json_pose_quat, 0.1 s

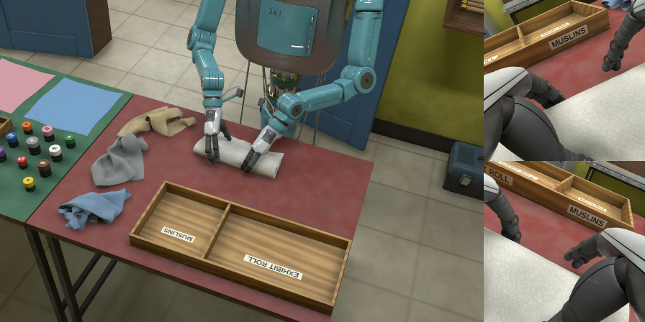R 521 -90 790, 6 37 -93, 100 -6 4, 96, tips 15 -12 123, 21 106 124, 4 106 125. L 529 5 780, 0 -37 -93, -100 6 -2, 69, tips 16 -5 125, 21 -88 126, 5 -89 126. Base. Camera 1761 282 2025, -69 -17 -70, -29 95 6
{"right": {"position": [0.521, -0.090, 0.790], "rotation": [0.117, -0.713, -0.674, -0.152], "gripper": 0.096, "thumb": [0.015, -0.012, 0.123], "index": [0.021, 0.106, 0.124], "middle": [0.004, 0.106, 0.125]}, "left": {"position": [0.529, 0.005, 0.780], "rotation": [0.130, 0.671, -0.717, 0.138], "gripper": 0.069, "thumb": [0.016, -0.005, 0.125], "index": [0.021, -0.088, 0.126], "middle": [0.005, -0.089, 0.126]}, "base": [0.000, 0.000, 0.000]}

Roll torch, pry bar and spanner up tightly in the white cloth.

{"right": {"position": [0.520, -0.090, 0.782], "rotation": [0.121, -0.714, -0.673, -0.146]}, "left": {"gripper": 0.067, "thumb": [0.015, -0.006, 0.125], "middle": [0.004, -0.088, 0.125]}}
